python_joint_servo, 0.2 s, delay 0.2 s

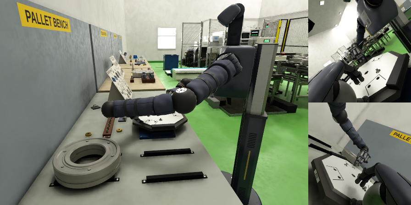R joints 40 28 -73 125 29 -35 20, 358 128 87, 17 55 -82, 25 78 57, 34, tips 15 21 124, 24 70 126, 6 70 125, -10 41 61, -21 39 56. L joints 53 64 -62 65 146 -104 -107, 434 356 88, -17 -54 -82, 25 78 -57, 33, tips 16 -21 124, 23 -69 125, 6 -70 125, -10 -41 61, -22 -40 55. Torso joints 693. Base. Camera 81 1141 463, 34 -88 -32, -93 -36 0
right.servo_j([0.706, 0.495, -1.271, 2.186, 0.507, -0.612, 0.350])
right.gripper.move(0.034)
right.move_thumb(0.015, 0.021, 0.124)
right.move_index(0.024, 0.070, 0.126)
right.move_middle(0.006, 0.070, 0.125)
right.move_ring(-0.010, 0.041, 0.061)
right.move_little(-0.021, 0.039, 0.056)
left.servo_j([0.928, 1.109, -1.075, 1.139, 2.544, -1.815, -1.871])
left.gripper.move(0.033)
left.move_thumb(0.016, -0.021, 0.124)
left.move_index(0.023, -0.069, 0.125)
left.move_middle(0.006, -0.070, 0.125)
left.move_ring(-0.010, -0.041, 0.061)
left.move_little(-0.022, -0.040, 0.055)
torso.move(0.693)
base.move(0.000, 0.000, 0.000)

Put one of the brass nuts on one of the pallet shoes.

right.servo_j([0.714, 0.493, -1.266, 2.194, 0.514, -0.625, 0.355])
right.move_thumb(0.015, 0.022, 0.125)
right.move_index(0.024, 0.071, 0.126)
right.move_middle(0.007, 0.070, 0.125)
right.move_ring(-0.010, 0.040, 0.065)
right.move_little(-0.021, 0.039, 0.059)
left.servo_j([0.933, 1.114, -1.070, 1.146, 2.546, -1.817, -1.860])
left.gripper.move(0.035)
left.move_index(0.024, -0.070, 0.125)
left.move_middle(0.006, -0.071, 0.125)
left.move_ring(-0.010, -0.041, 0.064)
left.move_little(-0.021, -0.039, 0.060)
